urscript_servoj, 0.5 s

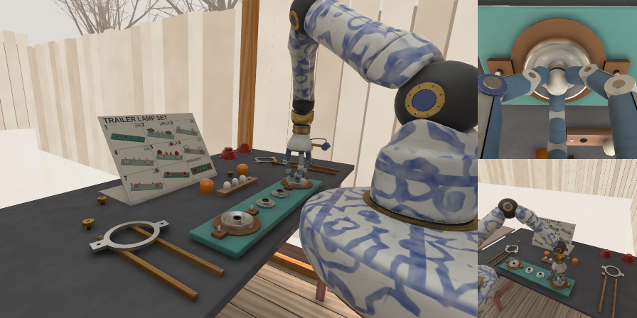R joints 22 51 -36 95 39 46 -135, 398 -368 58, 0 -1 -100, 50 87 -1, 19, tips 0 -17 146, 15 9 146, -15 8 146. Torso joints 585. Base. Camera 92 486 319, 53 -81 -23, -83 -56 3
servoj([0.3846, 0.8957, -0.6244, 1.6667, 0.6744, 0.8000, -2.3595])
rq_move(222)
set_thumb([0.000, -0.017, 0.146])
set_index([0.015, 0.009, 0.146])
set_middle([-0.015, 0.008, 0.146])
set_torso([0.585])
set_base([0.000, 0.000, 0.0000])

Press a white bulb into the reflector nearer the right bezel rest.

servoj([0.3862, 0.8963, -0.6233, 1.6652, 0.6728, 0.8006, -2.3591])
rq_move(202)
set_thumb([0.000, -0.023, 0.146])
set_index([0.020, 0.012, 0.146])
set_middle([-0.021, 0.012, 0.147])
